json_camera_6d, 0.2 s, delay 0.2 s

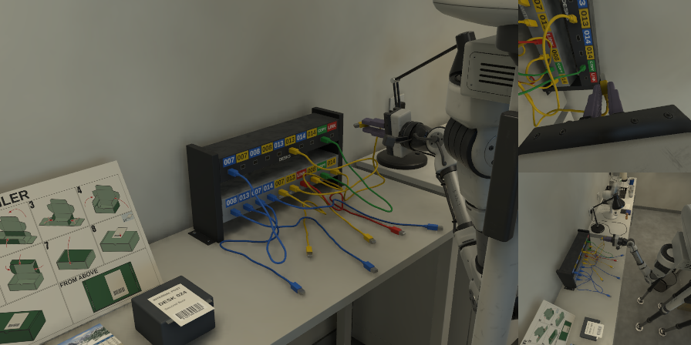R 281 -121 1429, -64 -24 73, -18 -88 -44, 12. Camera 1457, -3 -93 -38
{"arm": {"position": [0.281, -0.121, 1.429], "rotation": [-0.752, 0.409, -0.517, -0.176, -0.880, -0.441], "gripper": 0.012}}

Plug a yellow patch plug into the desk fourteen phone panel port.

{"arm": {"position": [0.264, -0.117, 1.431], "rotation": [-0.860, 0.244, -0.448, -0.058, -0.919, -0.389], "gripper": 0.000}}
